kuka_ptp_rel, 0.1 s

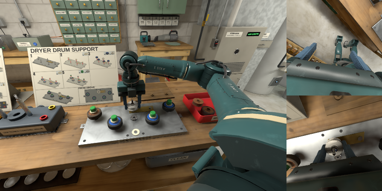R joints 89 54 -82 103 -88 98 -103, 457 -257 46, -1 0 -100, -47 -88 0, 50. L joints -6 132 43 106 141 -104 42, 309 271 302, 0 1 -100, 0 -100 -1, 110. Torso joints 257. Base. Head -37 34. Camera 100 -53 383, 66 -49 -56, -60 -80 0

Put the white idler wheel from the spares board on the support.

R: PTP_REL {A1 0.01, A2 0.02, A3 0.00, A4 0.05, A5 0.01, A6 0.01, A7 0.02}
R: GRIP(61.9)
